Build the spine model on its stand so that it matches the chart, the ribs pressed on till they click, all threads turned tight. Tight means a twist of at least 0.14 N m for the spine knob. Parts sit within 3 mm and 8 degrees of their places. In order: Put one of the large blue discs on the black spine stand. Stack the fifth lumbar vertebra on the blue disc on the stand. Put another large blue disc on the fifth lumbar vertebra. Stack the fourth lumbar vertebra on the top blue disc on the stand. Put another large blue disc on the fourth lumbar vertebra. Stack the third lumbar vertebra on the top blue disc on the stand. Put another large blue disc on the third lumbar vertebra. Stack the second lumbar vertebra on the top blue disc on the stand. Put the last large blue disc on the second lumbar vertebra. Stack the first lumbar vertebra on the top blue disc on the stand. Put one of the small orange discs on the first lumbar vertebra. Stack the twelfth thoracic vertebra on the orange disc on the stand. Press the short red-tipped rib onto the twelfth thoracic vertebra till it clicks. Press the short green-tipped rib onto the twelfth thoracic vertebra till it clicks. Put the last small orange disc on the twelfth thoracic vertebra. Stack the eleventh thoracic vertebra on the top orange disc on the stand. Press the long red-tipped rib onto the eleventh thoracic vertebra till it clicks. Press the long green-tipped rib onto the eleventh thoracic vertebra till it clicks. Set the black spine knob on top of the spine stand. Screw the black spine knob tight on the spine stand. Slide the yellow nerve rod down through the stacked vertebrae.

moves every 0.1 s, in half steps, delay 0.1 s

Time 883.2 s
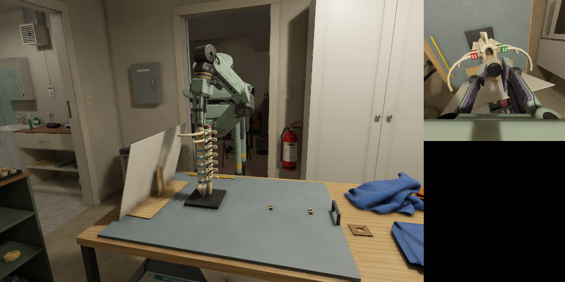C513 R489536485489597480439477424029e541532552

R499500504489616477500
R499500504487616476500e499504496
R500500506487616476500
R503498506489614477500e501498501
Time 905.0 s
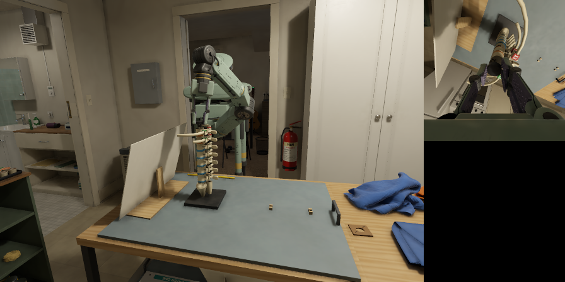C513 R488537485489597480598514514028e541535550

hold
hold
hold
hold
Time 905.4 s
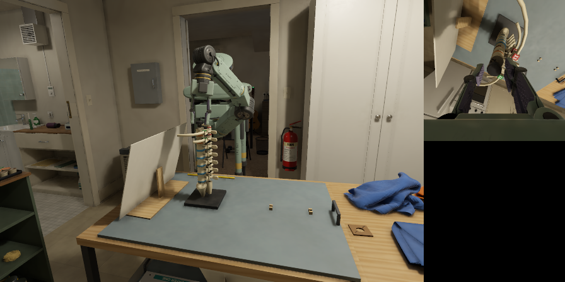C513 R488537485489597480598514514042e541535550

hold
hold
R500496500500502500500
R500492500
R500492500501502499500
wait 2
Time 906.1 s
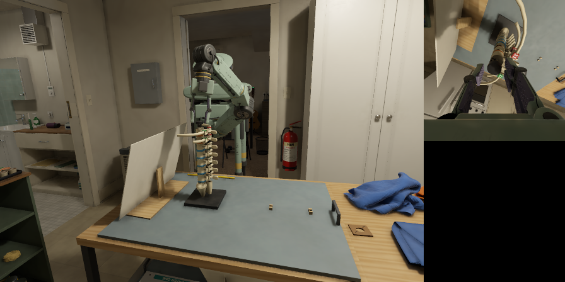C513 R488536485489598481598514513042e540534550

hold
R503488506497490506500
R506476511497478514497
R507468518500464523500
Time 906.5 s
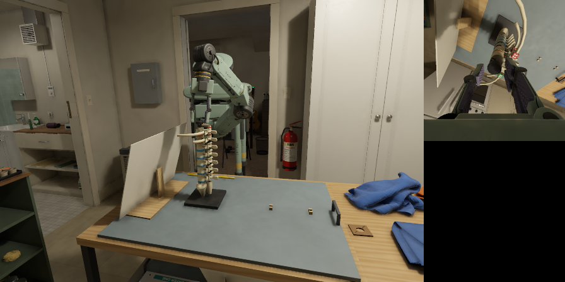C513 R489534486487597480597516517042e541533551

R508466523506452528495
R506464525513444530500
R506464525515442530500
R506468525520444528500
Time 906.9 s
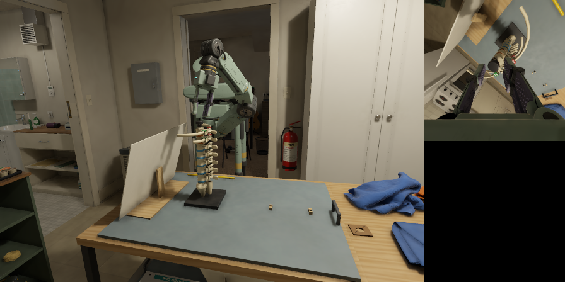C513 R490527490476595478581532550037e545532555

R508470525523442528497
R508472525524442527500
R507472527525444526500e514486526
R506474525528446526500e514486526
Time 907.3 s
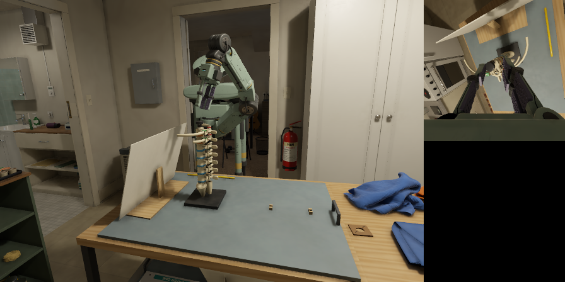C513 R491521496466592481546534582034e548529560

R507476524528446526496
R508482525531444523500
R510488527531444520500
R510496527532444519500e521506516
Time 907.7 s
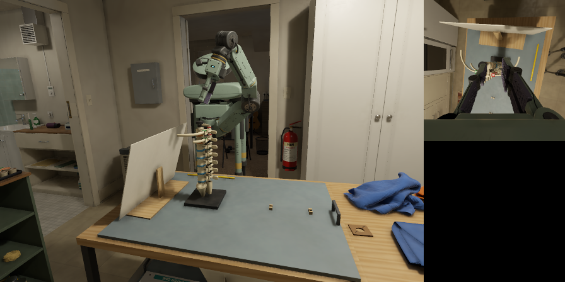C513 R493517501457589485506520598030e551527565

R513506527532444516497e525518509
R517516526535444513500e528520511
R517524526535444510500e528524509
R517530526535446507500e531524514
